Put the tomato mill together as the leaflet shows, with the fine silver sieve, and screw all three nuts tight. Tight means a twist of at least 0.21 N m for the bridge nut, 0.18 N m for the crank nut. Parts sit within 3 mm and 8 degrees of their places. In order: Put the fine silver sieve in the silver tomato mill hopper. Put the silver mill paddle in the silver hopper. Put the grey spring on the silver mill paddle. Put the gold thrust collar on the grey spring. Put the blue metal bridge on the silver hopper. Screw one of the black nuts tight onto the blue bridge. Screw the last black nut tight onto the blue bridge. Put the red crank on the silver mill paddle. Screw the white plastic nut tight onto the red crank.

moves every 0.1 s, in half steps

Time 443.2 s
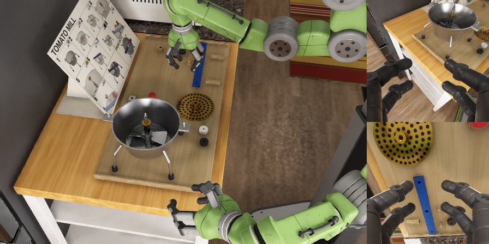C549 R501719511507599508404505528039t519472647i518527647m482528647r482473647e567674483 L500695365449558564578500562044t518530646i518470646m482470646r482530646e592689364

R548534612491484507500
R548534610491482507500
R547534604491484507500
R541532592493486507500
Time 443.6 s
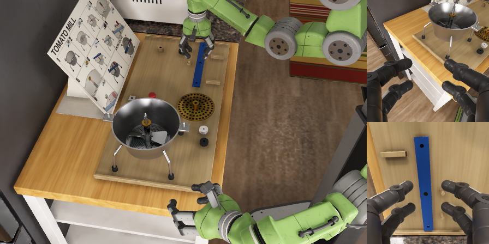C549 R511726534502600501401502517039t519472647i518527647m482528647r482473647e572679491 L500695365449558564578500562044t518530646i518470646m482470646r482530646e592689364

R526534561497490506500
R512534526
R505522505
hold
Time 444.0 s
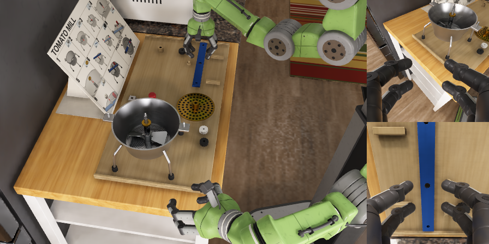C549 R513732540500600500401500514039t519472647i518527647m482528647r482473647e573682493 L500695365449558564578500562044t518530646i518470646m482470646r482530646e592689364

hold
hold
hold
hold
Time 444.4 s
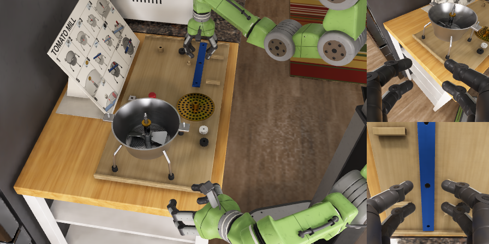C549 R513732540500600500401500514039t519472647i518527647m482528647r482473647e573682493 L500695365449558564578500562044t518530646i518470646m482470646r482530646e592689364

hold
R500500498
hold
R500498498
